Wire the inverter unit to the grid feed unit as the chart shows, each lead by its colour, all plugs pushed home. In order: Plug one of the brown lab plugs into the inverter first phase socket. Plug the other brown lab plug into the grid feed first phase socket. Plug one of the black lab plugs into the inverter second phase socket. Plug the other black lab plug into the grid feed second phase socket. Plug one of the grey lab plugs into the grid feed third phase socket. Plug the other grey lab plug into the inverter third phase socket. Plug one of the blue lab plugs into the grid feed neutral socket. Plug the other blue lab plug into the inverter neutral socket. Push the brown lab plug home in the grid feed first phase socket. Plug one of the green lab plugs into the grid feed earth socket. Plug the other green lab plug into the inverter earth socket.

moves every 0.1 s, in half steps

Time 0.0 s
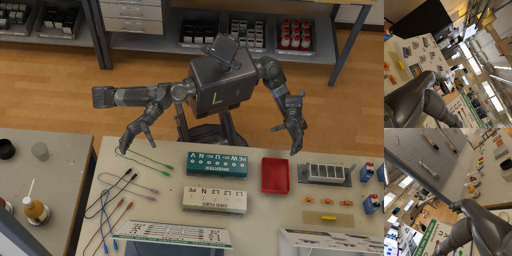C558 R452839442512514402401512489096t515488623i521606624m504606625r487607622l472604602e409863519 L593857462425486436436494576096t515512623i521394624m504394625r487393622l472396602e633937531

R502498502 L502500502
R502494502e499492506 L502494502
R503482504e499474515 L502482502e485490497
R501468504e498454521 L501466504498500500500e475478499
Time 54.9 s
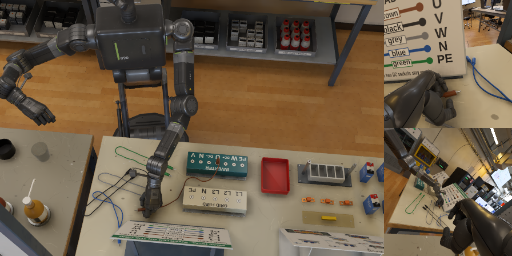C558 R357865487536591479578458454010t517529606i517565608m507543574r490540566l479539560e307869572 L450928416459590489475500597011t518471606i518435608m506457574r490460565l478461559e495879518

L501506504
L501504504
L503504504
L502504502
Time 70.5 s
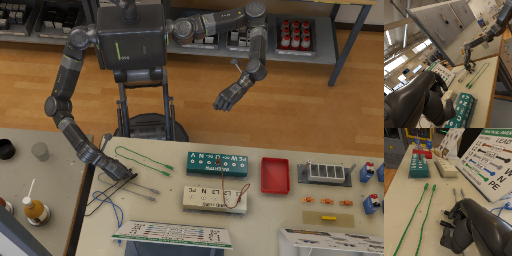C558 R431924460528591532575500434010t517529606i517565608m507543574r490540566l479539560e353888522 L533865504467590473569543558011t517471606i517435608m506457574r490460566l479461560e573828605

R498522500500498498500
R493514505500496498500
R489510506500496500500
R489510508500496502500
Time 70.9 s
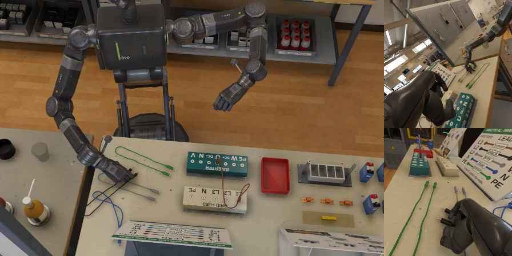C558 R431926461528591532576499436010t517529606i518565607m507543574r490540566l479539560e354889523 L533865504467590473569543558011t517471606i517435608m506457574r490460566l479461560e573828605

R489512508500494502500
R489514508
R491516506502496502500
R494516503502498502500
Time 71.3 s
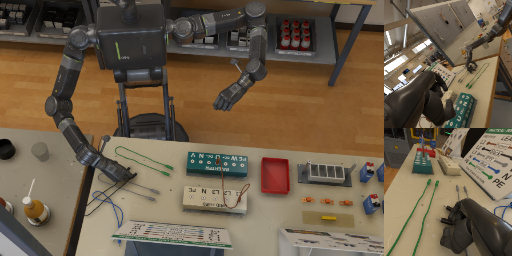C558 R429928462527591532578499438010t517529606i518565608m507543574r490540566l479539560e353890524 L533865504467590473569543558011t517471606i517435608m506457574r490460566l479461560e573828605

R498508500
L498498500
hold
hold
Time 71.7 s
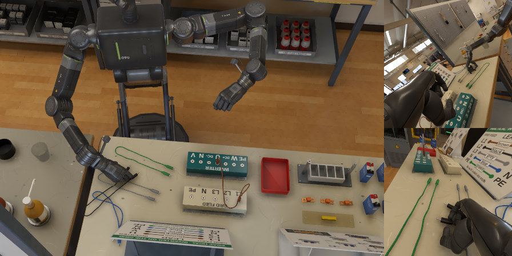C558 R429929462526591533579500438010t518529606i518565607m507543574r490540566l479539560e353890524 L533865504467590473569543558011t517471606i517435608m506457574r490460566l479461560e573828605

hold
R498506502500482500500t500505501i501496501
R498506502500468500500
R500504500502472500500i500495500
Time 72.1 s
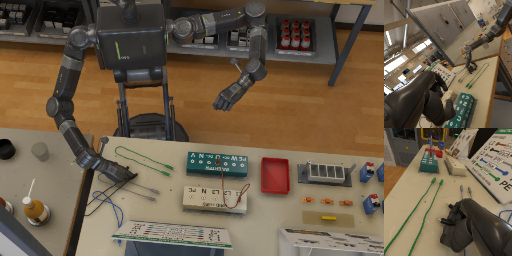C558 R429929462522591536586499448005t519532606i518562608m507543574r490540566l479539560e355889521 L532865504467590473569543558011t517471606i517435608m506457574r490460566l479461560e573828605

Ri500495500
Ri500495500
Rt499502500i501495500
Rt499504497i501495497m500500499r500500499l500500499
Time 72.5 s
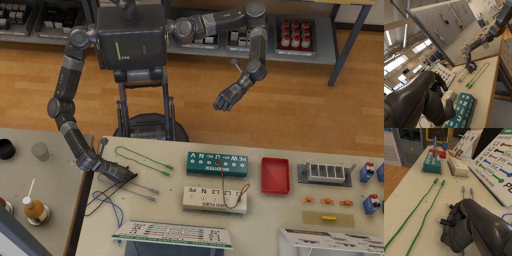C558 R429929462521591537587500450002t519534607i519558608m507543574r490540566l479539560e356888520 L533865504467590473569543558011t517471606i517435608m506457574r490460566l479461560e573828605

Rt500510494i502490494m500500497r500500497l500500498
R496500503t501515490i503486490l501500497
R496490501t501517491i503484491m500500497r500500497
R496474501t501515493i503486493m500500497r500500497l501501497
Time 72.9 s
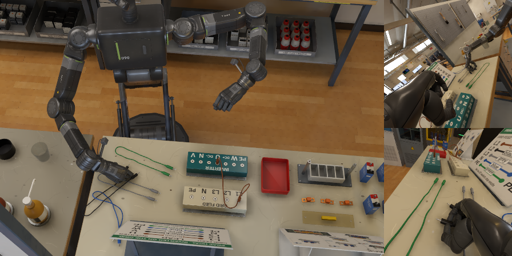C558 R429928462521590537587500451000t518535605i519556607m507543571r491540562l479539557e356888520 L533865504467590473569543558011t517471606i517435608m506457574r490460566l479461560e573828605

R498458500t500510496i502490496m500500497
R498452500t500507497i501493497m500500497r500500497l500500498
R498454500m500500497r499500497l500500498
R498466500m500500497l500500498
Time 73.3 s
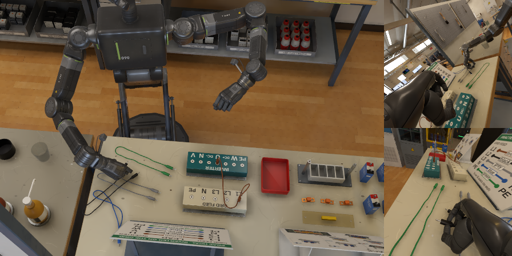C558 R429920462521591537587500450001t518534606i519556608m507543567r490540559l479539554e355886519 L533865504467590473569543558011t517471606i517435608m506457574r490460566l479461560e573828605

R498480500m500500497r500501498l500501498
hold
R498496500m500501498r500501498l500501499
hold
hold
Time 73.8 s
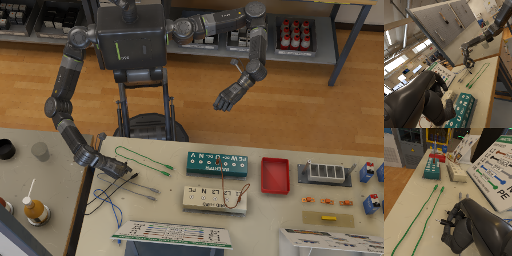C558 R429918462521590537587500450001t518534606i519556608m507544564r490541557l479541552e354885518 L533865504467590473569543558011t517471606i517435608m506457574r490460566l479461560e573828605

R495482497494496501500m500501499r500502499l500501499
R495460493486494501500
R491430487474490501500
R489410484466488502500
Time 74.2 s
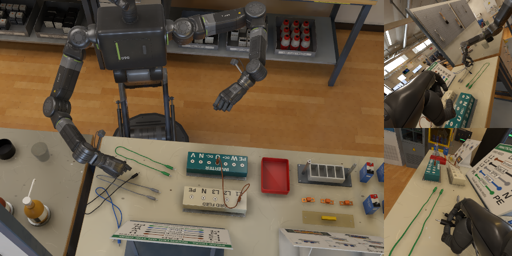C558 R428912461520593530589496454001t518534606i519556608m507545563r490543556l478542551e353883517 L533865503467590473569543558011t517471606i517435608m506457574r490460566l479461560e573828605

R486396482462486503500
R486392480462486503500
R486392482462486503500
R487396486462486503500
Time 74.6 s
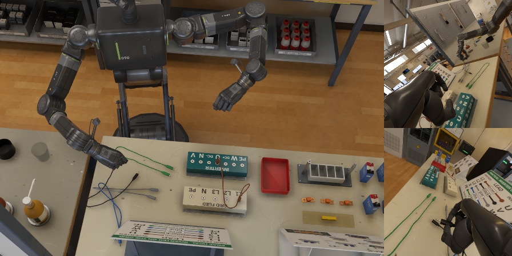C558 R426893456516598507592487464001t518534606i519556608m507545563r490543556l478542551e349876514 L533865504467590473569543558011t517471606i517435608m506457574r490460566l479461560e573828605

R488396490462486503500e481456485
R489392494462484503500 Le500504502
R487390494462484503500
R489392496462484501500
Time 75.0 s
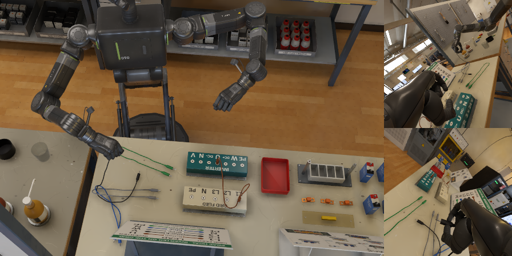C558 R424873453515598484596482477001t518534606i519556608m507545563r490543556l478542551e346868511 L533865504467590473569543558011t517471606i517435608m506457574r490460566l479461560e573828605

R489390494460486502500
R487390494460486502500
R486392492460486504500
R487392496460484504500
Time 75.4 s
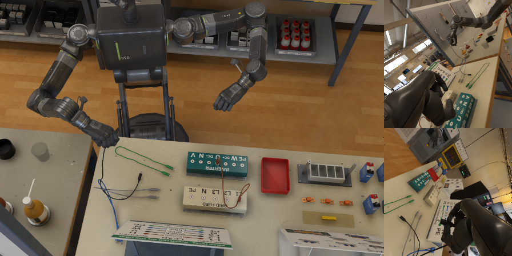C558 R422852451516590460597479492001t518534606i519556608m507545563r490543556l478542551e344860509 L533865504467590473569543558011t517471606i517435608m506457574r490460566l479461560e573828605

R493396505460484504500
R497404519462484503500
R506416542462486501500
R514426563462486501500
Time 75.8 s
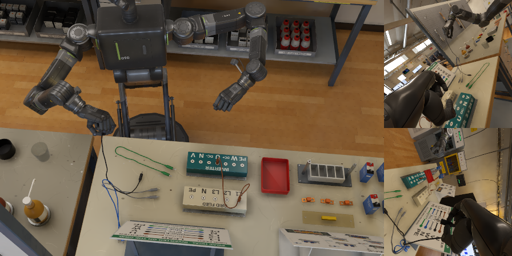C558 R422833453520577440598480507001t518534606i519556608m507545563r490543556l478542551e344853507 L533865503467590473569543558011t517471606i517435608m506457574r490460566l479461560e573828605

R518436576462486503500
R521440577464486503500
R519448568470488502500t500508495i501492495r499501500
R517454560472490501500t500507496i501493496
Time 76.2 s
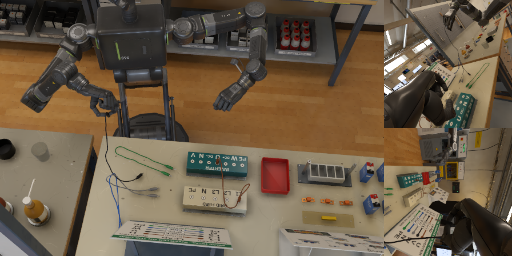C558 R426821467525562425597485520001t518534606i519556608m507545563r490543556l478542551e342851508 L533865504467590473569543558011t517471606i517435608m506457574r490460566l479461560e573828605

R513460548476492503500
R511466545480492502500
R510468541482492501500
R509470539482492499500
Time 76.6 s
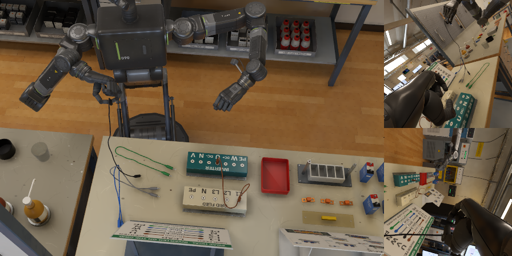C558 R429814475529550418596489527001t518534606i519556607m507545563r490543556l478542551e342847507 L533865504467590473569543558011t517471606i517435608m506457574r490460566l479461560e573828605

R513476534484492501500
R520486529486494501500
R536514516490496500500
R553544500494498499500
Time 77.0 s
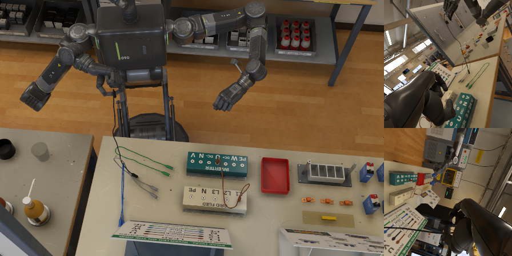C558 R433811481532542415595492532001t518534606i519556607m507545563r490543556l478542551e344846506 L533865504467590473569543558011t517471606i517435608m506457574r490460566l479461560e573828605

R567570487498498500500
R572580482
R574586482
R576586482t501509495i502491495
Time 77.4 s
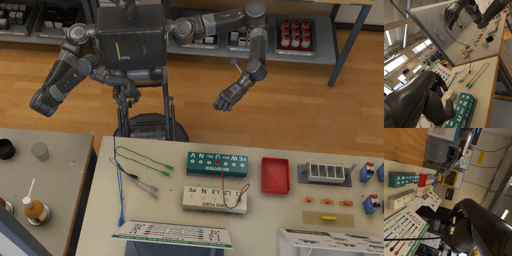C558 R447826478532542415594493532001t518534606i519556607m507545563r490543556l478542551e352855504 L533865504467590473569543558011t517471606i517435608m506457574r490460566l479461560e573828605

R574586482t501511494i502490494
R574584482t501513493i503488493
R574584482t501514492i503487492
R576584482t501516491i503486491
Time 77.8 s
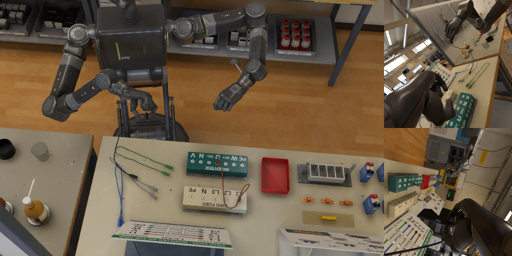C558 R462842475532542415594493532001t518534606i519556607m507545563r490543556l478542551e361866504 L533865504467590473569543558011t517471606i517435608m506457574r490460566l479461560e573828605

R576586482i503485490
R574586482t502518490i504484490
R574586482i503484490
R574586482
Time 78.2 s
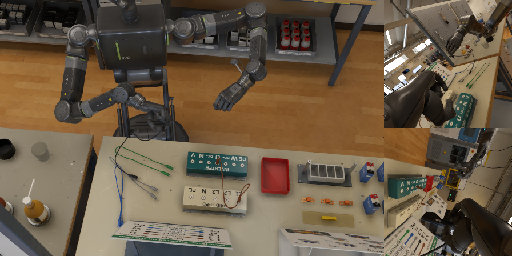C558 R477859472532542415594493532001t517535606i519556607m507545563r490543556l478542551e372876507 L533865504467590473569543558011t517471606i517435608m506457574r490460566l479461560e573828605

R574584482
R576584482
R576584482
R574584482
